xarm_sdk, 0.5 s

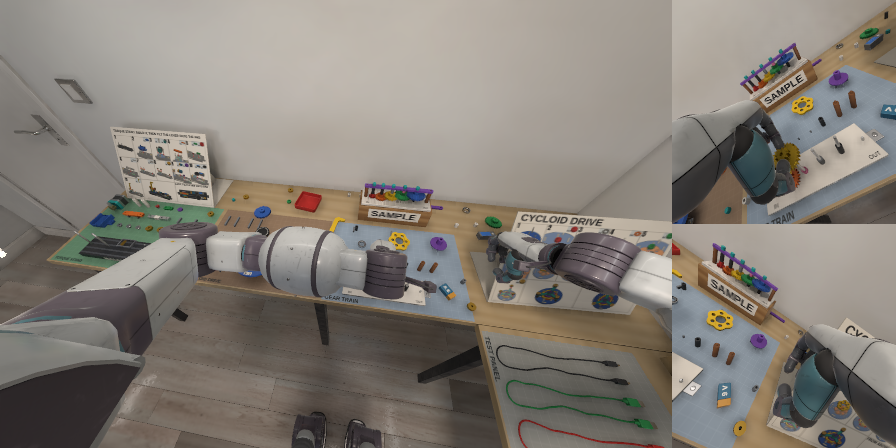R 502 -382 149, 0 0 -100, 100 0 0, 10, tips 24 37 133, 26 80 135, 9 54 93. L 464 -70 100, 2 1 -100, -100 0 -2, 10, tips 24 -37 133, 26 -78 135, 9 -55 79. Base. Head 9 50. Camera 124 11 710, 64 10 -76, 15 -99 0
right.set_servo_cartesian([502.0, -381.8, 148.5, -179.8, 0.0, 90.2])
right.set_gripper_position(72)
right.move_thumb(23.8, 36.7, 133.4)
right.move_index(26.0, 79.8, 134.9)
right.move_middle(8.6, 54.4, 92.8)
left.set_servo_cartesian([464.1, -69.7, 99.7, -178.6, 0.3, -89.7])
left.set_gripper_position(70)
left.move_thumb(23.9, -36.6, 132.8)
left.move_index(26.2, -78.2, 134.9)
left.move_middle(8.8, -55.4, 78.7)
base.move(0.0, 0.0, 0.0)
head.move(8.5, 49.8)

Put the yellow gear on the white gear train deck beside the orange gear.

right.set_servo_cartesian([502.5, -381.4, 149.5, -179.9, 0.0, 90.2])
right.move_thumb(23.9, 36.7, 133.5)
right.move_index(26.0, 80.0, 134.8)
right.move_middle(8.6, 54.7, 92.4)
left.set_servo_cartesian([461.9, -72.9, 95.6, -178.9, 0.0, -90.1])
left.set_gripper_position(0)
left.move_thumb(24.3, -41.2, 131.1)
left.move_index(26.6, -73.3, 133.0)
left.move_middle(8.8, -56.1, 79.4)
